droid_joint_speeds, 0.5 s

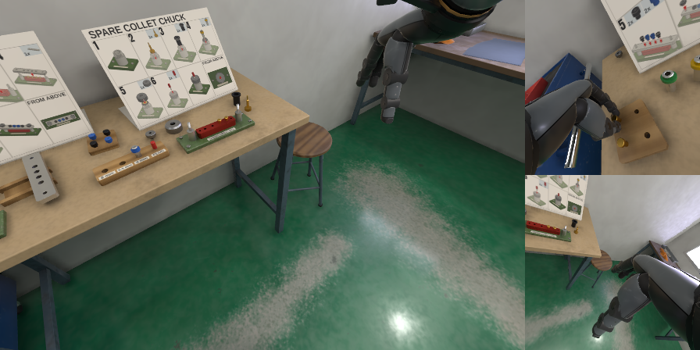R joints 71 71 -27 110 -104 102 -133, 498 -160 270, 0 0 -100, 100 0 0, 96, tips 17 -13 122, 29 106 123, 6 107 125, -18 107 121. L joints 16 113 -64 57 134 -31 5, 291 890 40, 1 1 -100, -55 -83 -2, 1, tips 16 -32 123, 24 -56 125, 6 -44 72, -13 -40 64. Torso joints 549. Base. Camera 130 6 454, 69 5 -73, 7 -100 0

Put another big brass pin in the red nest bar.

[0.00, 0.00, 0.00, 0.00, 0.00, 0.00, 0.00, 0.00, 0.000, 0.000, 0.000, 0.000, 0.000, 0.000, 0.000, 0.000, 0.000, 0.000, 0.000, 0.000, 0.03, 0.09, 0.04, 0.02, -0.01, -0.10, 0.01, 1.00, -0.001, -0.006, 0.000, -0.002, 0.002, -0.001, 0.000, 0.000, -0.010, 0.000, -0.003, -0.006, 0.000, 0.000, 0.000, 0.000]
